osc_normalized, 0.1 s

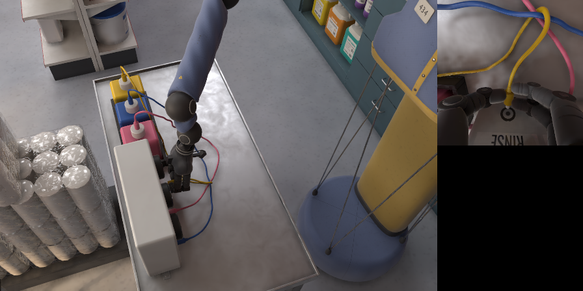R 861 -158 46, 27 0 -96, 6 100 1, 7, tips 0 -18 160, 15 11 161, -15 14 162. Camera 995 572 1275, -22 -54 -81, -92 38 0

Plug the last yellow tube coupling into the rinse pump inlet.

[0.010, 0.001, 0.004, -0.001, -0.005, 0.005, 1.00, 0.000, 0.000, 0.000, 0.000, 0.000, 0.000, 0.000, 0.000, 0.000]
